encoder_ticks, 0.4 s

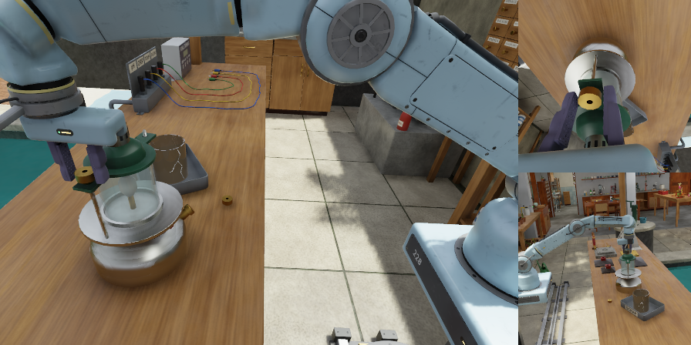R joints -3 57 -4 40 -27 100 62, 750 20 235, 1 0 -100, 100 -4 1, 33. Torso joints 577. Base. Camera 504 343 460, -1 -84 -55, -100 -2 5
2015,2698,2001,2499,1739,3180,2756,33,577,0,0,2048

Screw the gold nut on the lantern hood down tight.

2046,2681,2133,2535,1640,3156,2244,33,576,0,0,2048
